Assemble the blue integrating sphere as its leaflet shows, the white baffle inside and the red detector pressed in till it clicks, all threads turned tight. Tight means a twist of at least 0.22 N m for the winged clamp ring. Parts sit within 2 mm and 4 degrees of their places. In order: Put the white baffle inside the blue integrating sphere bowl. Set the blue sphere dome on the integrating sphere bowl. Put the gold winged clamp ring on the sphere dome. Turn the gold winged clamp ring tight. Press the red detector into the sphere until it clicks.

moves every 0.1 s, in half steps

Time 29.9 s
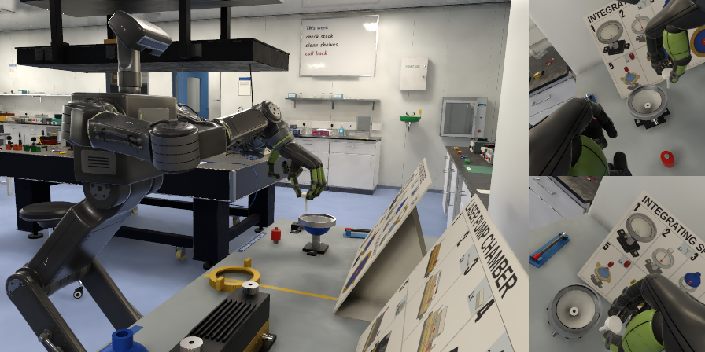C509 R531549517501600504598499482017t515530624i521562626m504562625r488556622l472558609e460514458 L517548557496598479403501525011t518472606i518435608m506457574r490460566l479461560e489530645

R536508554490500502500 L509486596523502495500
R530520543 L507488591522502495500
R521536530 L505490579520502496500
R512542516t501506499i500496499m500499500 L503492563516502497500
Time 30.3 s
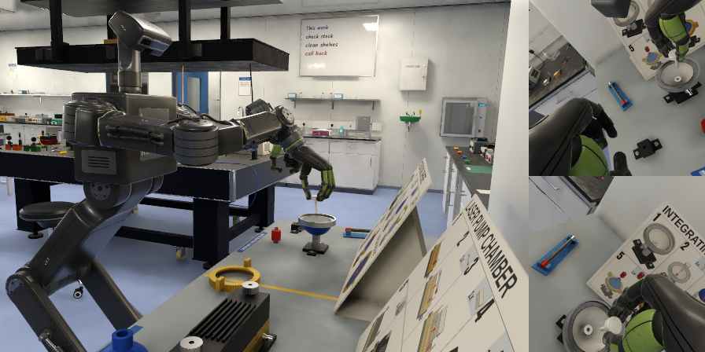C509 R538554527500600500598500482017t514529625i521561626m505562625r488556622l472558609e466515470 L520546578499600495404501527011t518472606i518435608m506457574r490460566l479461560e482524657

R505538505t501505499i500497499 L504492548510500498500
R500528500t501504499 L500494531
Rt501503499i500498499m499500500 L499496513502500500500
R496500499t501502499
